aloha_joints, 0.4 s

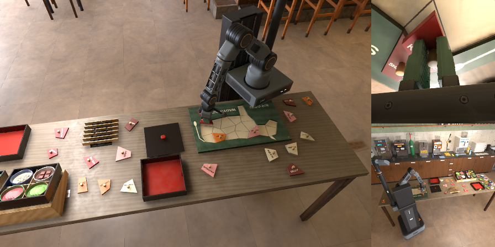R joints 85 40 120 0 21 -128, 90 -376 43, 0 1 -100, 67 -74 -1, 13. Torso joints 564. Base. Camera 843 -962 1148, -55 32 -77, 51 86 0
[1.492, 0.701, 2.087, -0.001, 0.365, -2.228, 0.13, 0.564, 0.000, 0.000, 0.000]

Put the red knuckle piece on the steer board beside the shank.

[1.492, 0.711, 2.090, 0.002, 0.344, -2.226, 0.00, 0.564, 0.000, 0.000, 0.000]
